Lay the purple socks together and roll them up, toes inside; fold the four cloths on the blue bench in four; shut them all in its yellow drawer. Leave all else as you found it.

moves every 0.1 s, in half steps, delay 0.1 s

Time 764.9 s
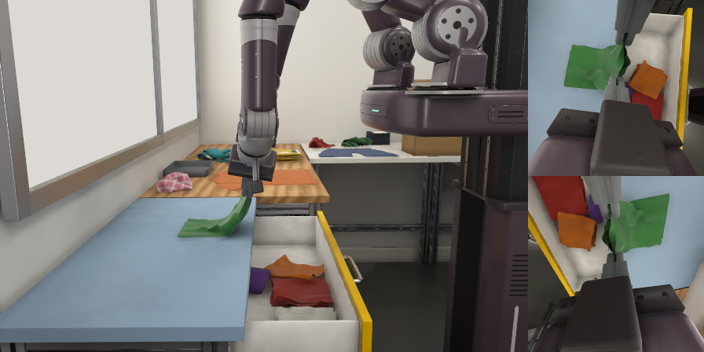C511 R491552518483598494402482494004e530433530 L490557501488574566598518498003e508446460

hold
hold
R488498506 L492498506
R474498512 L478496514500500498500
R460498519498500500500 L468496519498500498500
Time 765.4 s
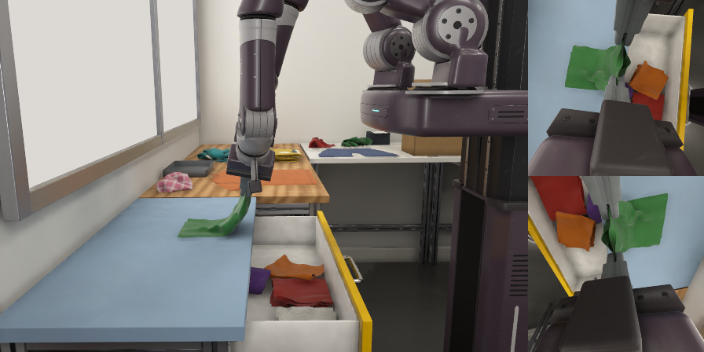C511 R489552519483598494402483495004e530434531 L489557502488574566598518498003e508446461

R452500521 L460498519
R448506519 L458502519
R448514515 L458508515
R452522511 L458514511
R456528509 L458520509
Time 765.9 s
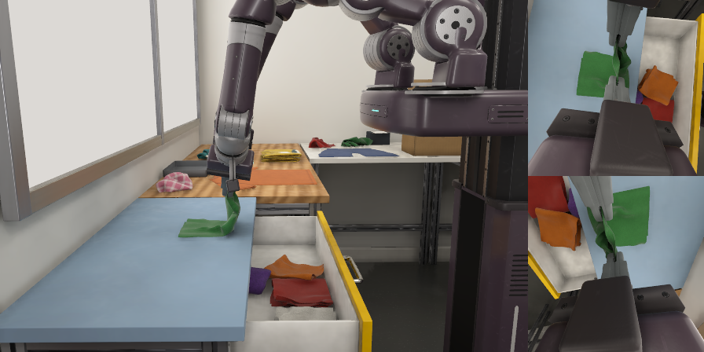C511 R475555524483598493402483494004e524439535 L478558506489575566599517498003e506449464

R456532505 L462526507
R460536503 L464528503
R462538503 L468530501
R464540503 L468532501
R466542501 L468536501
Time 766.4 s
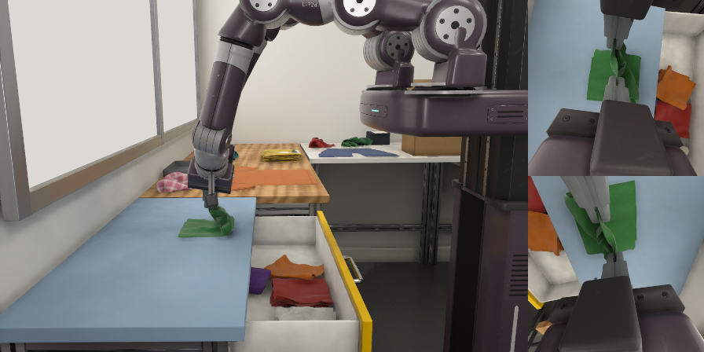C511 R463566525484598493402483494004e514454535 L466567508489575566599517498003e503462464

R464544501 L470538501
R466546501 L472536501
R470544501 L474534498
R478534500 L480526498
R486522502 L488518498
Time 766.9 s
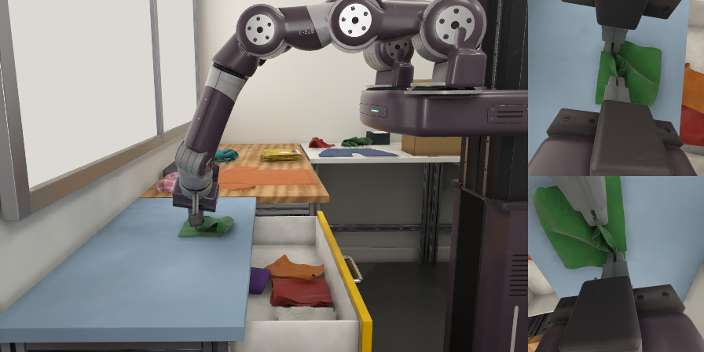C511 R454578525483598493402483494004e510469536 L458577509489575566599517498003e502475464

R494510502 L496508498
hold
hold
hold
L502498496500500500519
hold
